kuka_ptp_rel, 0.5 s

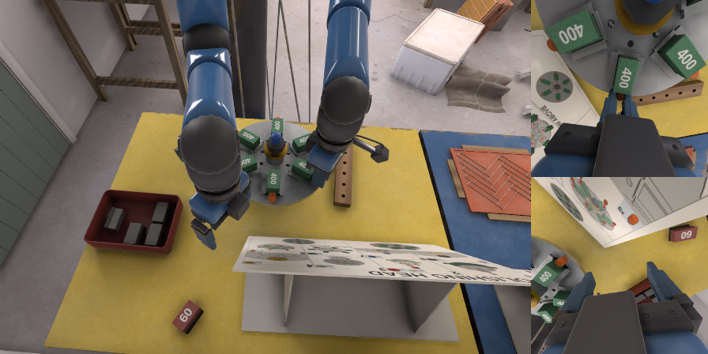R joints 28 11 97 0 -108 -48, 452 -410 128, 0 0 -100, 34 -94 1, 94. L joints -45 35 54 0 -89 -114, 471 -180 97, 0 0 -100, -35 94 0, 14. Torso joints 773. Base. Camera 686 -496 645, -44 33 -84, 59 81 1

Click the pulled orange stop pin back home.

R: PTP_REL {A1 0.11, A2 -0.05, A3 0.16, A4 -0.01, A5 -0.09, A6 -0.12}
L: PTP_REL {A1 0.06, A2 0.00, A3 -0.24, A4 0.00, A5 0.26, A6 -0.06}
L: GRIP(0.0)
